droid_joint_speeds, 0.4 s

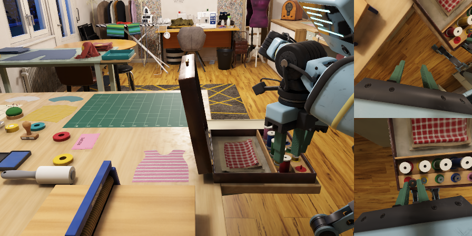R joints 152 -3 -90 105 106 -84 98, 355 101 91, 19 2 -98, 16 -99 1, 20. L joints 150 56 -84 105 113 -112 -3, 455 300 183, 0 -1 -100, -84 -54 0, 42. Torso joints 295. Base. Camera 652 885 523, 7 -91 -40, -100 -6 -3

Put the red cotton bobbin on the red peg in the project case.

[-0.01, -0.19, -0.09, -0.07, -0.03, 0.06, 0.39, 0.84, 0.00, 0.00, 0.00, 0.00, 0.00, 0.00, 0.00, 0.62, -0.001, 0.000, 0.000, 0.000]
